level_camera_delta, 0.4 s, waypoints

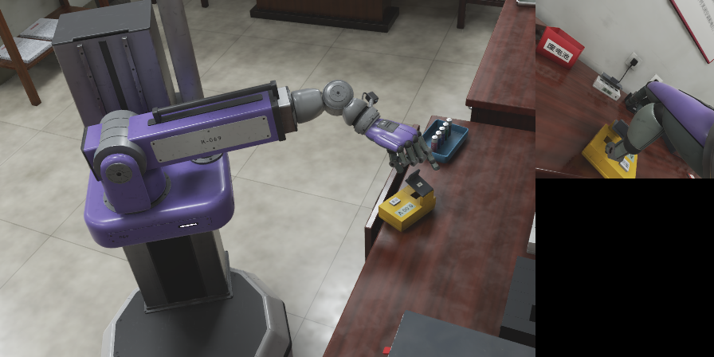R 222 886 1006, 35 90 -26, 72 -44 -54, 50, tips 15 1 122, 15 94 121, 6 36 87, -9 32 78, -18 32 70. Camera 990, -8 66 75, 99 12 0

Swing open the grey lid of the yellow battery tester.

R499498499500500500501t500499500i500500500m499500499r500500499l501500500
